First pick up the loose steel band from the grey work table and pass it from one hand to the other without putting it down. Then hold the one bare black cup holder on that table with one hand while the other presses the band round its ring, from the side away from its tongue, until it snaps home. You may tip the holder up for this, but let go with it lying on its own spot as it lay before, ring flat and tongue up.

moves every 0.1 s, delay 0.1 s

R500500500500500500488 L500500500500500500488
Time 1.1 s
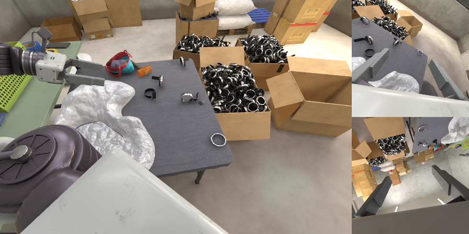C553 R625573245469541586405492470104e599537136 L440576349586543529540482410104e370552262

R498502504498502503500 L507502502
R496506511495505508500 L517507505500500501500
R493511519492508514500 L530512509499500503500
R491515526490510518500 L539517512499500505500
R488519531487512521500 L547521515499501506500
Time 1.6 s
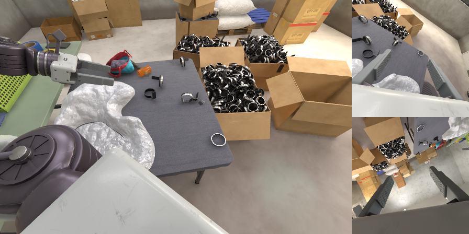C553 R623577251470544584406473481092e603540139 L450581352584546529540483410092e370553270

R485520534486514523500 L551524517499500506500
R483520534485514524500 L553526517499500506500
R481519533485514524500 L552527516499500507500
R481519532484514523500 L552528515498500508500
R479519532484515523500 L553530513498500508500
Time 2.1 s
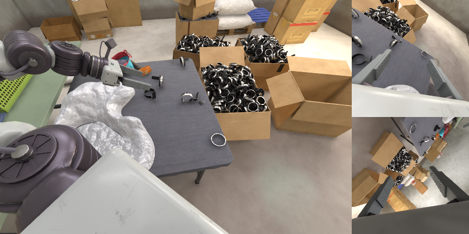C553 R615587268470554579424436514092e616548151 L477594360578556527541485410092e376552297

R478518532484515523500 L553531511498500509500
R476517531484515522500 L552531507498501509500
R476516530484514522500 L551531504499501510500
R475516530484514521500 L551533500499500510500
R474516530484514521500e516517549 L551533496498500511500e557507555
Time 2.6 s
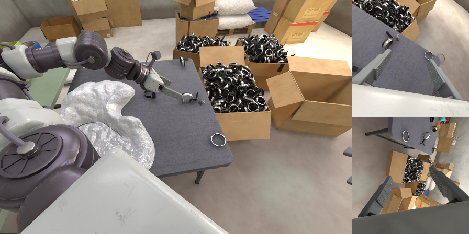C553 R603596284466562570461423549092e627559172 L503610364568569524542489410092e396554327

R472515529484515521500 L549533491498500511500e562505549
R471514528484515521500 L548532486498501512500e566504545
R470514527484515520500 L546533480498501512500e572507538
R469514527483515520500 L545533475498501513500e578506533
R468512527483515520500 L543533471497500513500e581504526
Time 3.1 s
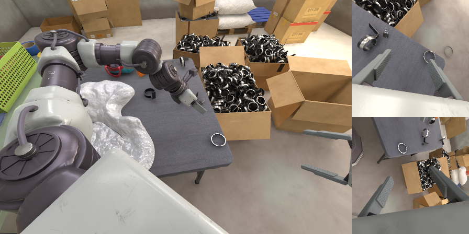C553 R588604299459568561504434575092e631566197 L527627356553582520543494410092e429557348

R468511526484515519500 L539531466497501513500
R467511526484515519500 L536531462497501513500
R466510525484516519500 L530531461498501512500
R466510524483516519500 L524531465499500510500
R466508523484515518500 L516529473499500507500
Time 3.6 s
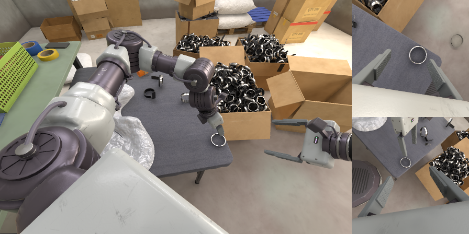C553 R573610311452569554539462584092e629571215 L543642340536592516543499410092e461560352

R467507522485514516500 L509525483499500504500
R472505518488512513500 L503518492
R478504514491510510500 L500512496
R486502508495506507500 L499506498
hold
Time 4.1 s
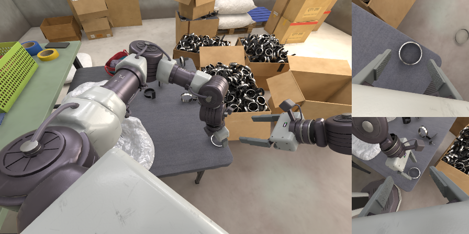C553 R560613320446568549562492578092e624576232 L547652334531594515543500410092e474566350

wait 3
L500499500
hold
R499499499
R499498499
hold
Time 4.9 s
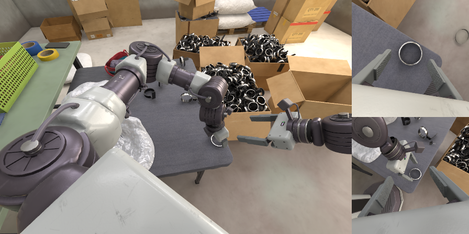C553 R559613321446568550563494578092e624577233 L547653334531594515543500410092e474567350

R499499499
hold
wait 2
L500501500
L501503500
L501505500
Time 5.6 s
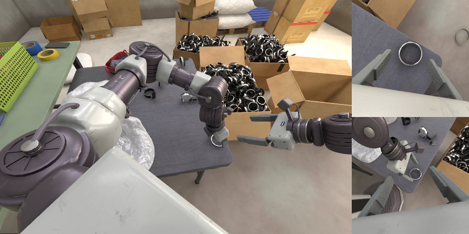C553 R559613321446568550563494578092e624577233 L547653334531594515543500410092e474567350

L502505501
L502504501
L502504501
L501504500
L501505500
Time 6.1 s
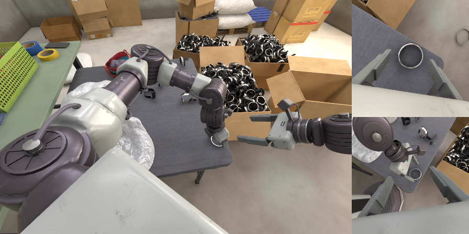C553 R559613321446568550563494578092e624577233 L548656335531594515543500410092e475569350

L501504500
L501504501
L501504501
L500505500
L500505499
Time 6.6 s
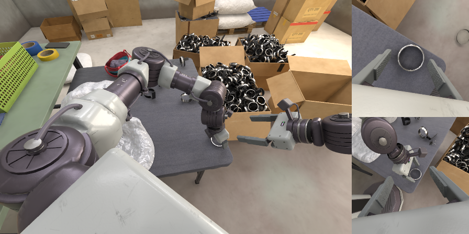C553 R559613321446568550563494578092e624577233 L549659335531594515543500410092e475571349

L500505499
L500505500
L499505500
L499505500500500500500
L499505499
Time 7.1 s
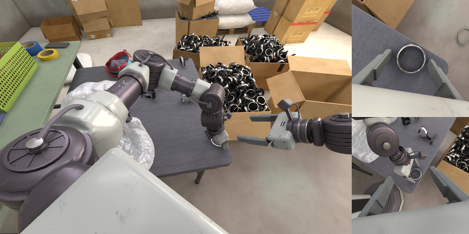C553 R559613321446568550563494578092e624577233 L549662336531594515543500410092e475573349

L500505499
L499499499
hold
hold
L500499500
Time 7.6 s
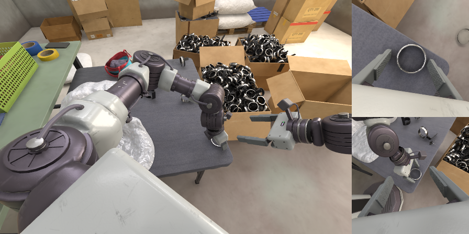C553 R559613321446568550563494578092e624577233 L549662335531594515543500410092e475573349

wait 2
L500499499500500500460
L500499499500500500460
L499499499500500500490
L499499499500500500460
L499499500500500500460
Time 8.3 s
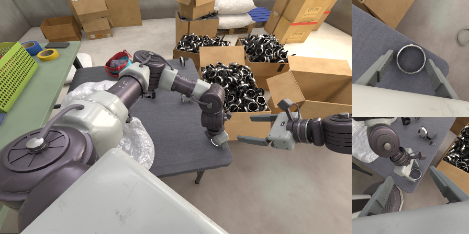C553 R559613321446568550563494578092e624577233 L549662335531594515543500410079e475573349

L500499500500500500460
L500499500500500500460
L500499499500500500490
L499499499500500500490
L499499499500500500490
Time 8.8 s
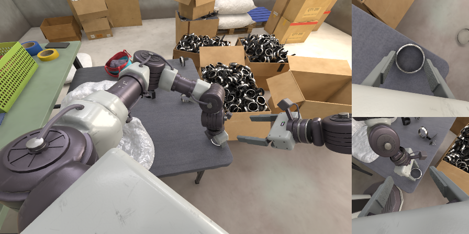C553 R559613321446568550563494578092e624577233 L549662336531594514543500410071e475573349

L499498499
L500488498498498497500
L501476496494495494500
L503469493488491489500
L504468490482487485500
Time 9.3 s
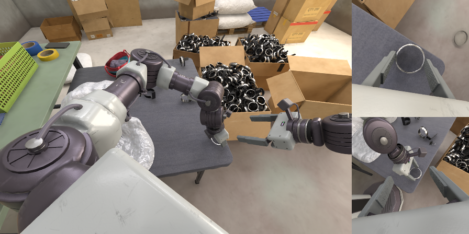C553 R559613321446568550563494578092e623577233 L549657335534593512545495411071e472571349

L503467490478484482500
L503463492477482480500
L501460494478483480500
L500458495479484481500
L498464496483488485500
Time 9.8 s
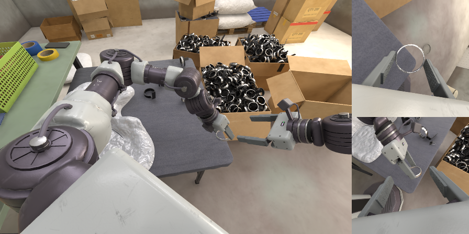C553 R559613321446568550563494578092e624577232 L551640331560580494559452435071e450572350

L497472497488491489500
L498483498494496494500
hold
hold
hold
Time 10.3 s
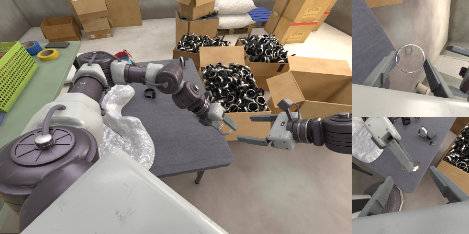C553 R559613321446568550563494578092e624577233 L550628330573568489556432453071e437573348

R494505504
R488512509
R482520514
R479523517
R478524518
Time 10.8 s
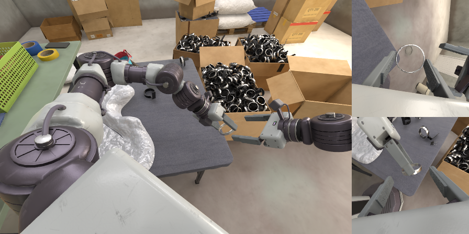C553 R555617324446568549563494578092e621580236 L550628330573568490556432453071e437573348

R479523517500501500500
R484518513
R488513509
R493508505
R495505503
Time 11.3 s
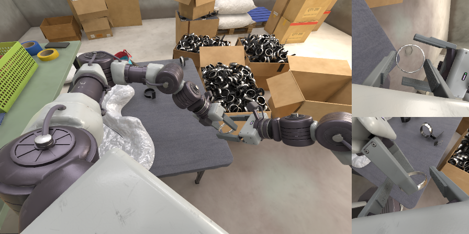C553 R546628332446568550563494577092e615587244 L550628330573568489556432453071e437573348

hold
hold
hold
R500499499500500500460
R500499499500500500460
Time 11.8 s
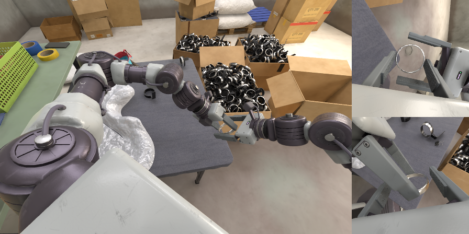C553 R545629333446568550563494577092e613588245 L550628330573568489556432453071e437573348

R500499499500500500460
R500499499500500500460
R500499499500500500460
R499499498500500500490 L500499500500499500500
R499499498500500500490
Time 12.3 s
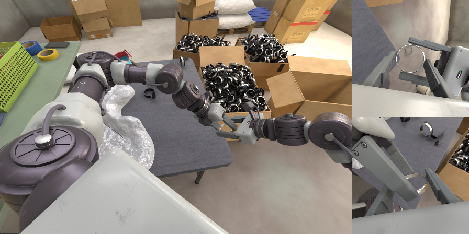C553 R545629333446568550563494577071e613588245 L550628330573568489556432453071e437573348

R500499498500500500490
hold
hold
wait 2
L500500500500499500521
hold
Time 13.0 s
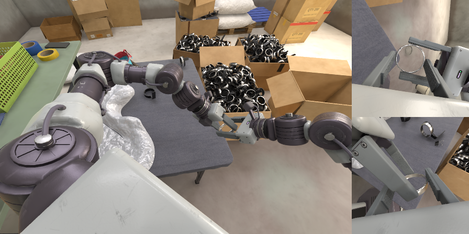C553 R545629333446568549563494577071e613588245 L550628330573568489556432453071e437573348

hold
R500499499
L500499499
hold
L496495502
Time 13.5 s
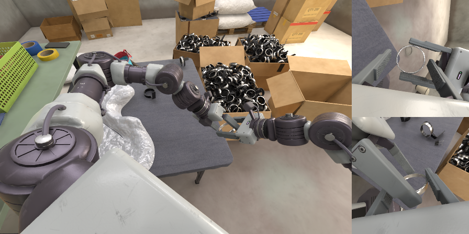C553 R545629333446568550563494577071e613588245 L550628330573568490557432454092e437573348

L488487506500498500500e489489499
L478480513498494500500e476482497
L469476521495489500500
R503497499500501501500 L463477531491483500500
R511494498500503504500 L459480539488476500500
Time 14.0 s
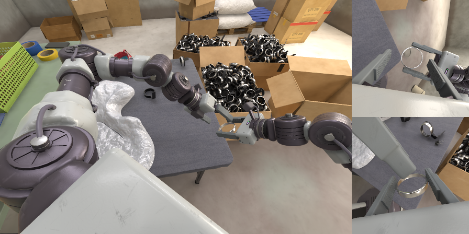C553 R545629333446568550564495577071e614588245 L539619339574567496562429467092e424565345

R515489505498508508500 L457486544486470500500
R514482517497513514500 L456491546484466501500
R508476530496517518500 L455495547483464501460
R505474537496519520500 L453497548482462500460
R502472540495519522500 L452500546482460500460
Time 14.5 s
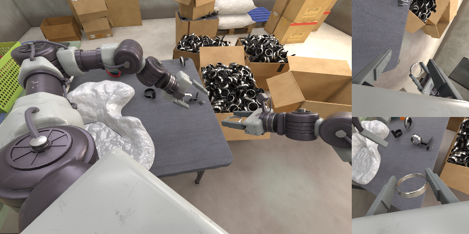C553 R551620344443557559578516560071e613590245 L516615363569570519564429527087e406559335

R501472540495519522500 L452503543482461501460
R501472541495519523500 L452504541482460501460
R500473541495518523500 L451507538481460501462
R500473542494518525500 L450509535481460501500
R499474542493518526500 L450511532481460501500e502496503
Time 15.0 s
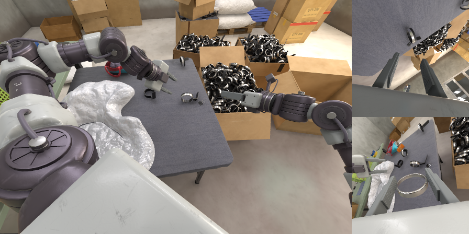C553 R551608362443542571580549534071e607592253 L494618381551579535531445578047e402557332

R499475542493518526500 L450514529482460501500e505496505
R499477541493517526500 L451517526482460501500
R499479539493516526500 L453523521482462501500
R499481537493515525500 L457529517483465501500
R499484531494513522500 L467531511487473501500
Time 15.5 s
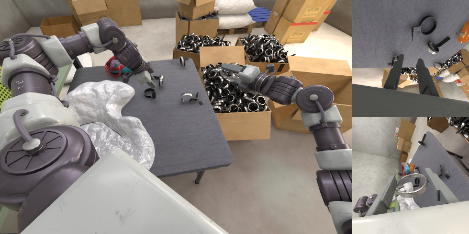C553 R551597384450528582554584505071e595593264 L469627395526591533471474592032e403556333

R499488523495510516500 L481527506493484501500
R499492513497506510500 L492519501497492501500
L498508499
hold
hold
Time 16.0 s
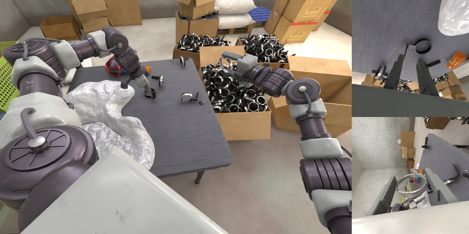C553 R550594392454524586536593493071e587592270 L462637397518594529452483586032e407559335

hold
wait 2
R501498498 L501498498
L501497498
hold
hold
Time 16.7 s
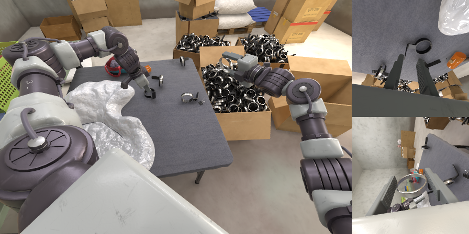C553 R550593392454524586536593494071e587592270 L462637397518594529452483586032e407559335

hold
L505504497500499500500
L509511497500497500500
L511520499500496500500
L510527503
L509531505501498500500
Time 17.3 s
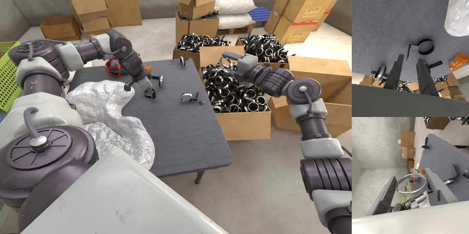C553 R550593392454524586536593494071e587592270 L465641397517594529449483584032e409561337

L508532507
L507528507
L505521506
L503513503
L501507501
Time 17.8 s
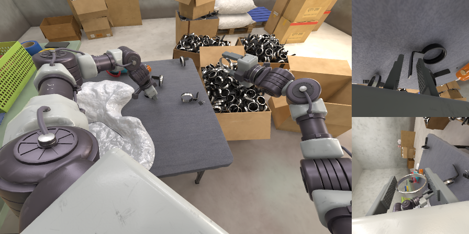C553 R550593392454524586536593494071e587592270 L468656401517594530448482583032e415568339

L501502500
hold
hold
hold
L500499499500500500468
hold
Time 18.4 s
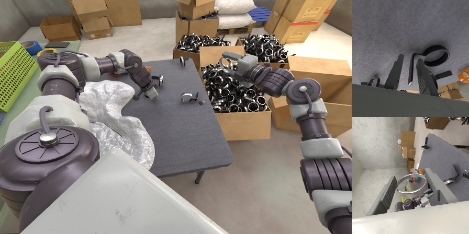C553 R550593392454524586536593494071e587592270 L469659401517594530448482583032e416569340

hold
L500498499
hold
hold
hold
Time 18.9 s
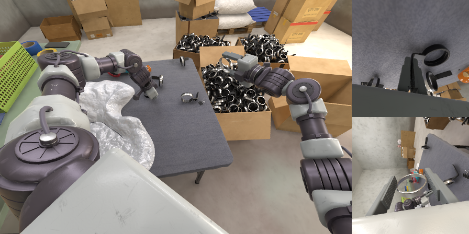C553 R550593392454524586536593494071e587592270 L469659401517594530448482583004e416569340

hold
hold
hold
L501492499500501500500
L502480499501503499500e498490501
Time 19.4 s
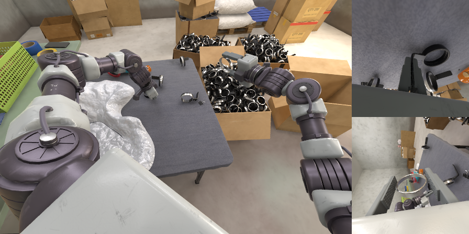C553 R550593392454524586536593494071e587592270 L469659401517594530448482584003e416569340

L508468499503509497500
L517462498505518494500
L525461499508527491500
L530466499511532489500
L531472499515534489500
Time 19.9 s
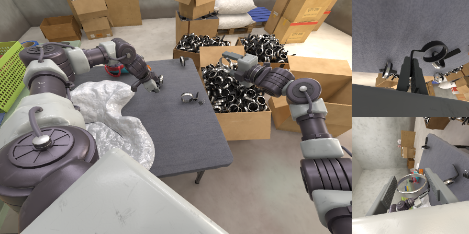C553 R550593392454524586536593494071e587592270 L476643401534589531472478593006e411563338

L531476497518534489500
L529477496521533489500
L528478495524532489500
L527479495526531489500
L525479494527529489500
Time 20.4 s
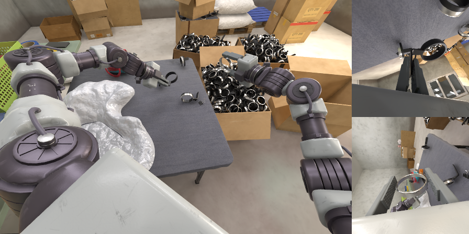C553 R550593392454524586536593494071e587592270 L493630400569566529522443579007e404563333

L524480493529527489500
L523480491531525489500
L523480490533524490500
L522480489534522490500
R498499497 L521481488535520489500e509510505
